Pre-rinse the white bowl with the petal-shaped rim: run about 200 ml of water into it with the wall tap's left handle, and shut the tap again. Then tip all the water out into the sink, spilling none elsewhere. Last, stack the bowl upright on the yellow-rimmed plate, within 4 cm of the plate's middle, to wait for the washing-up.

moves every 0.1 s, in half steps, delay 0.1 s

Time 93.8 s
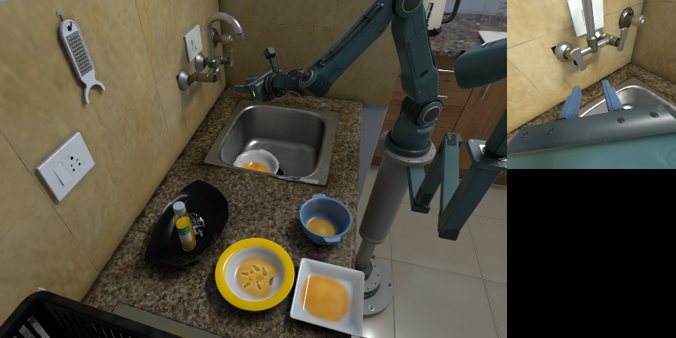C544 R487621472433533567568491573039

R444466527517502503500
R456484533509500502500
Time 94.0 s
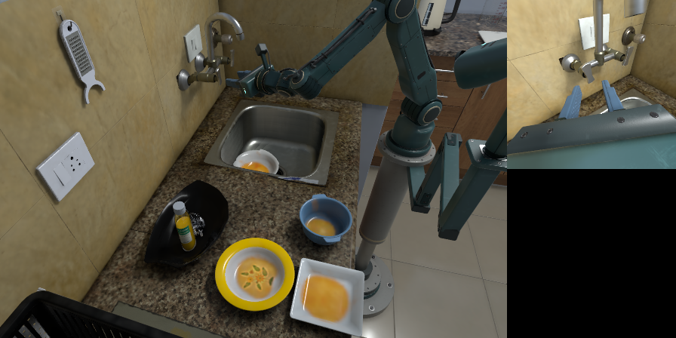C544 R481616473433526570569486571039

R472494524
hold
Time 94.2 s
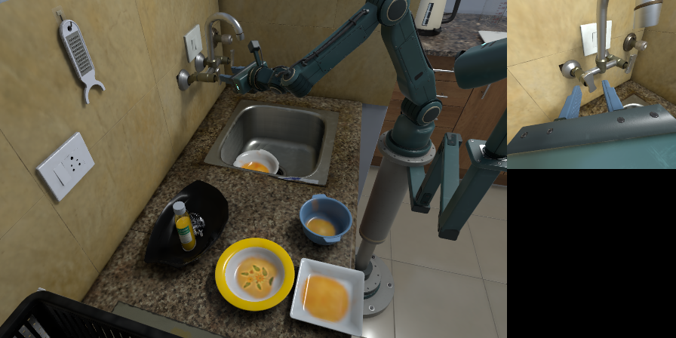C544 R477615476433524570569485571039

R498500502500500500500
R500502500
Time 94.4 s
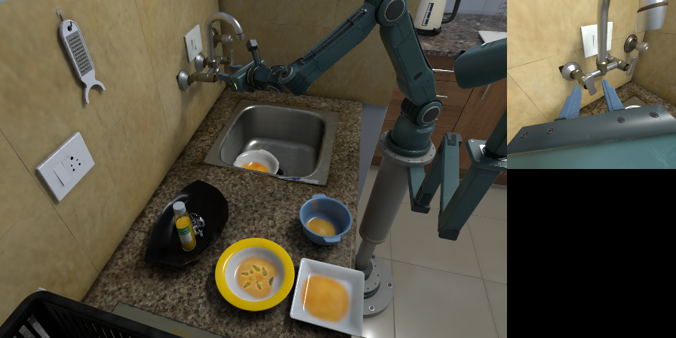C544 R476615477433524570569485571039

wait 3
R489504506
R478510513
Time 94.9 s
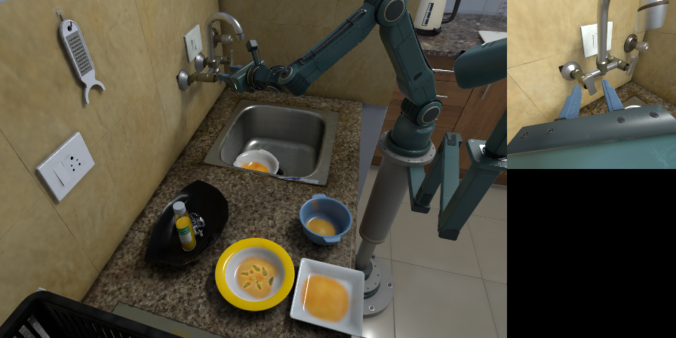C544 R476615477433524570569485571039

R473512520
R472510524
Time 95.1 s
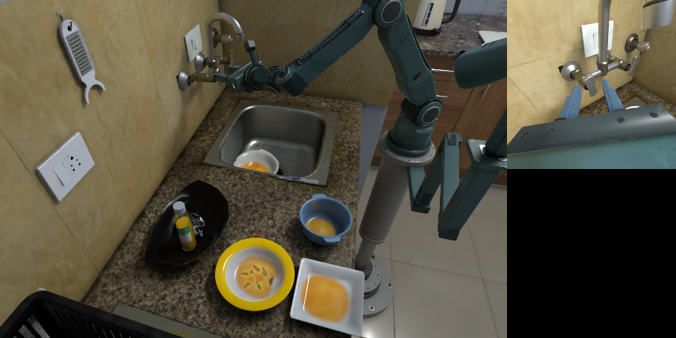C544 R474616478433524570569485571039

R476508525
R480508520
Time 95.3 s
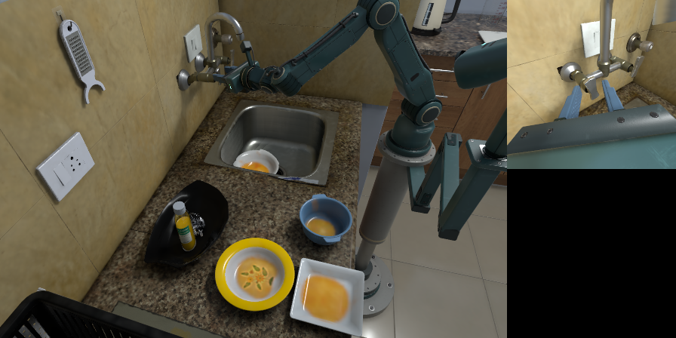C544 R471617481433524570569485571039

hold
hold
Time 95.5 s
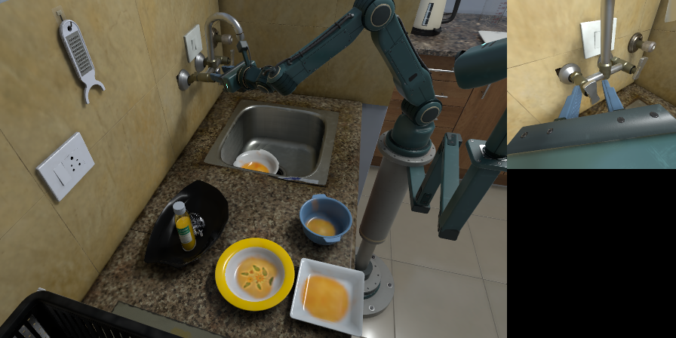C544 R469618483433524570569485571039

R500500500
R500500500500500500461
hold
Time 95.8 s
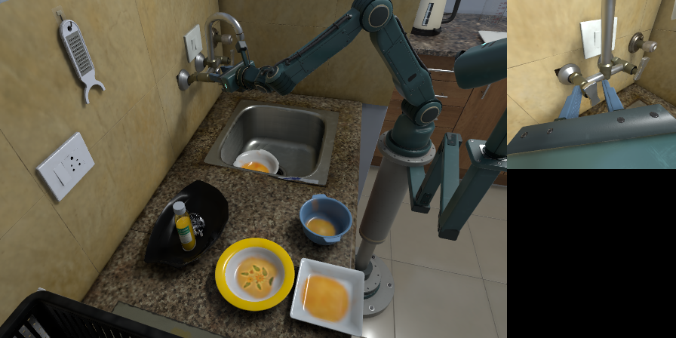C544 R469618483433524570569485571039

hold
hold
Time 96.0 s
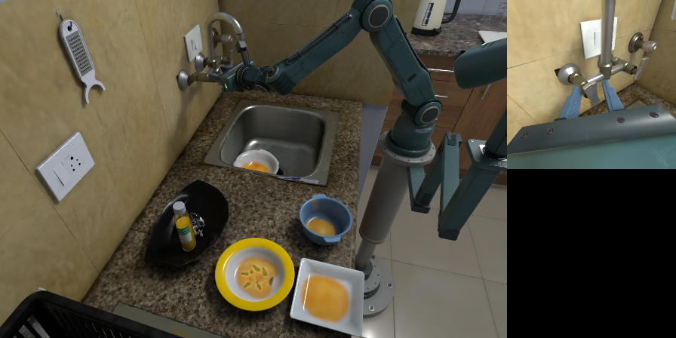C544 R469618483433524570569485571030

hold
hold
R500500498510500498500
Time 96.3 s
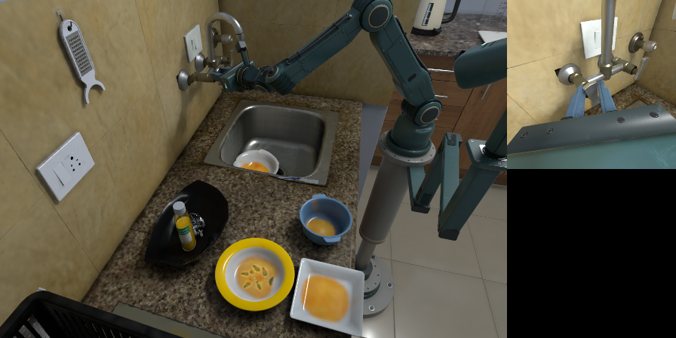C544 R469618483433524570569485571025

R499500496523500493500
R498500492536500489500
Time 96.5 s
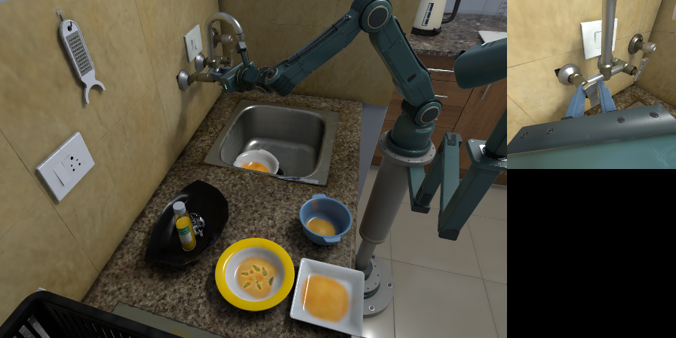C544 R469618483433522571569482570025

R498500490542500487500
R498502490542500487500
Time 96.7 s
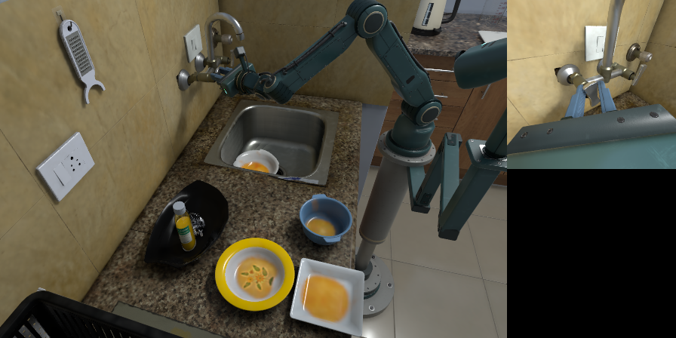C544 R468618483434515574568471567025

R498502490542500487500
R498504490542500487500
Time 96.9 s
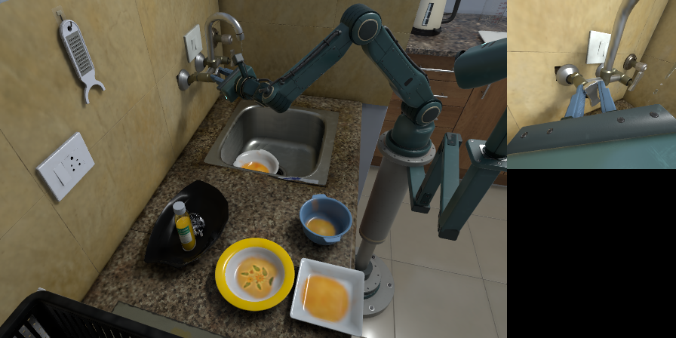C544 R468618482434507575567459562025

R498504490544500487500
R498506490544500487500
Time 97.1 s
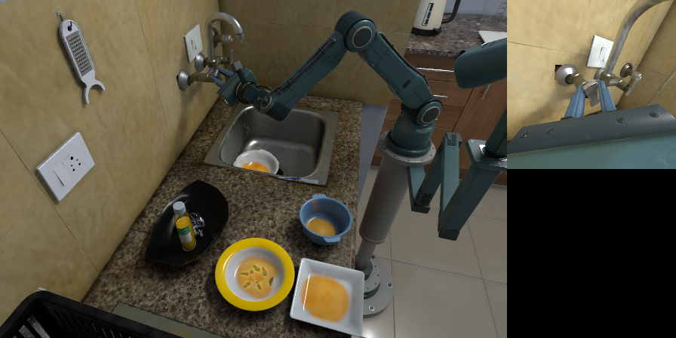C544 R468618481434499575565449556025

R498506490542500487500
R498506490535500489500
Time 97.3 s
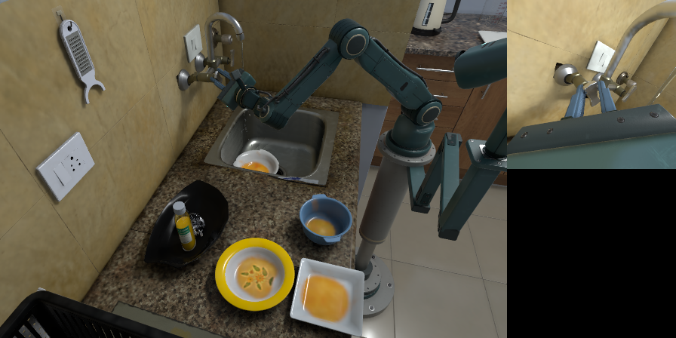C544 R468619481434490575563439548025

hold
hold
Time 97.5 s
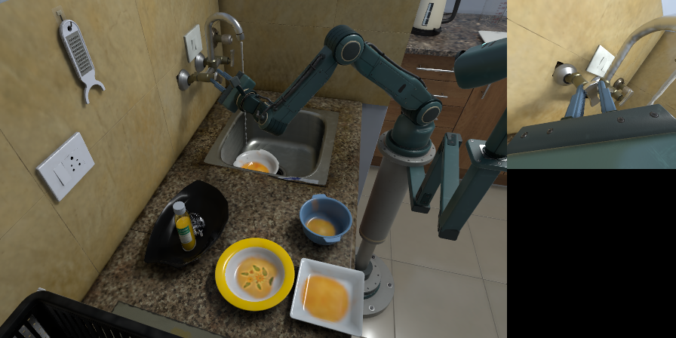C544 R468619480434484573561432541025

hold
hold
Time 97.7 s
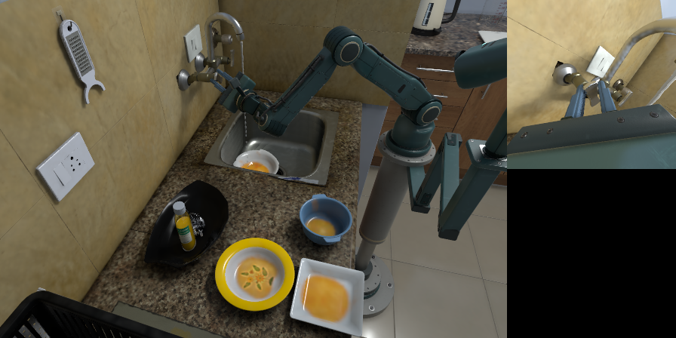C544 R468619480434484573561432541025

hold
hold
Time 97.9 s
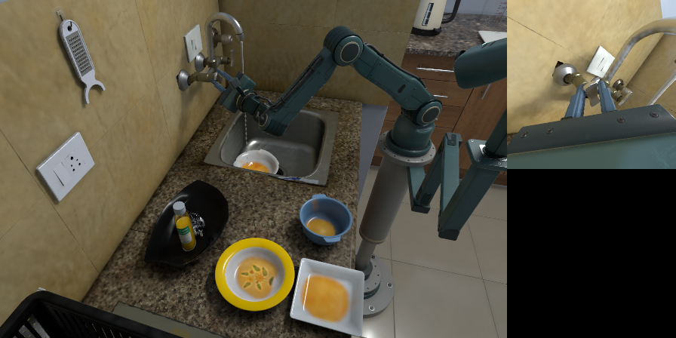C544 R468619480434484573561432541025

hold
hold
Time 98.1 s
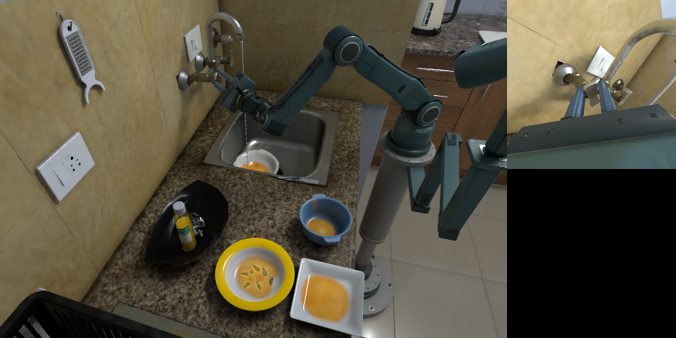C544 R468619480434484573561432541025

hold
hold
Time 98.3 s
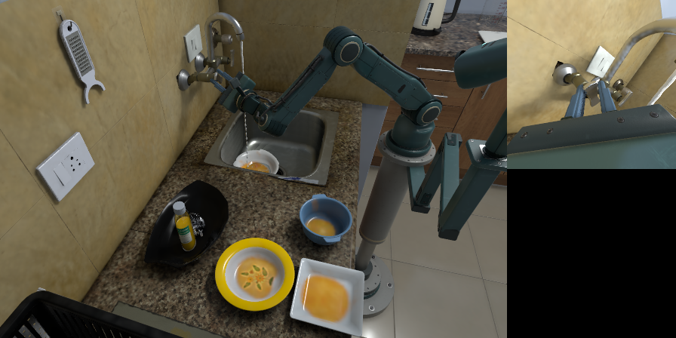C544 R468619480434484573561432541025

hold
hold
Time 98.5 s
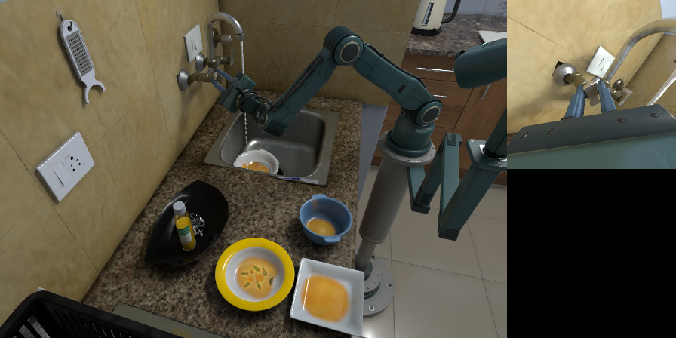C544 R468619480434484573561432541025

hold
hold
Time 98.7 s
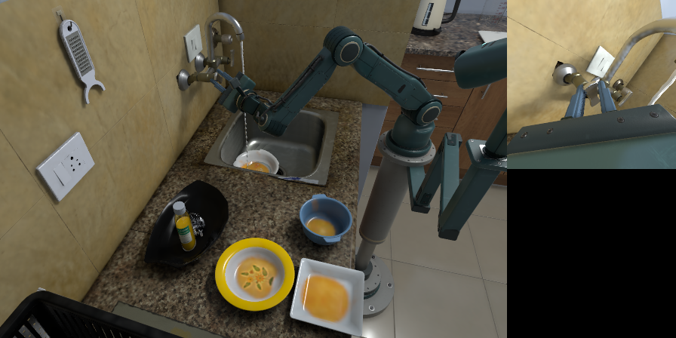C544 R468619480434484573561432541025

hold
hold
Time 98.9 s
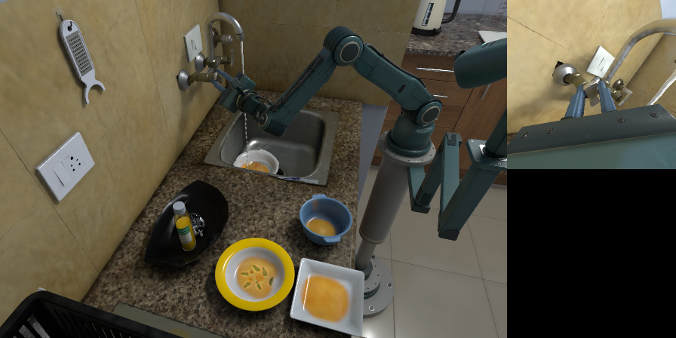C544 R468619480434484573561432541025

hold
hold
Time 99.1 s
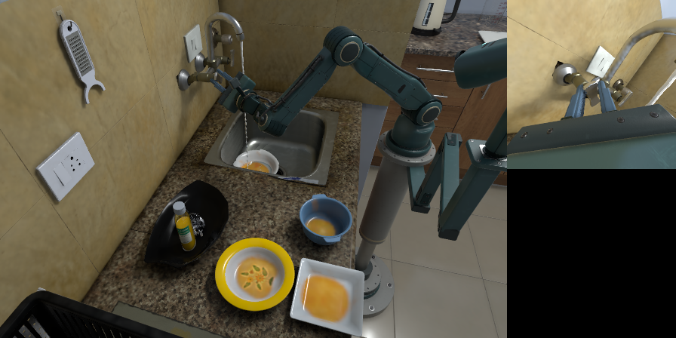C544 R468619480434484573561432541025

hold
hold
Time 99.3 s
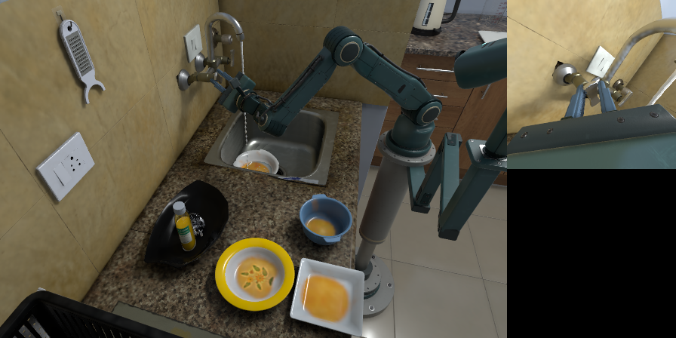C544 R468619480434484573561432540025

hold
hold
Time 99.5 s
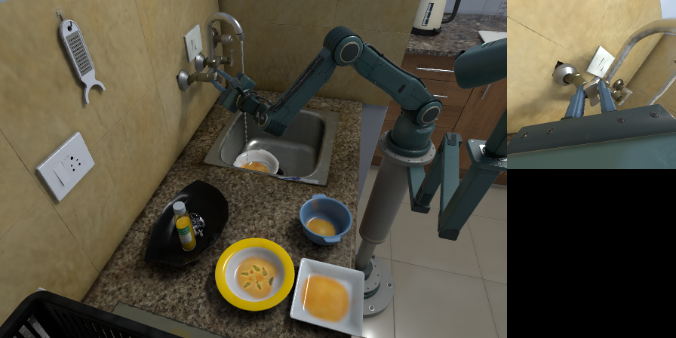C544 R468619480434484573561432540025

hold
hold
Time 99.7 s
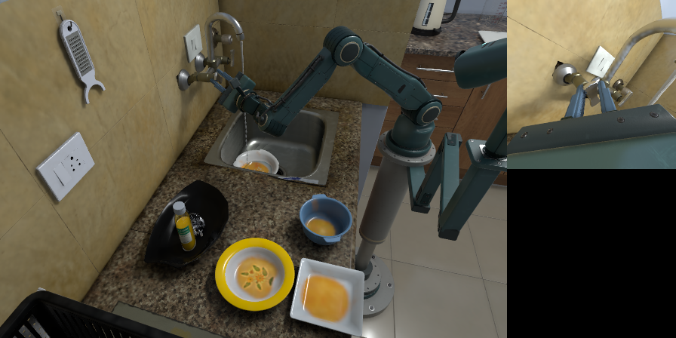C544 R468619480434484573561432540025

hold
hold
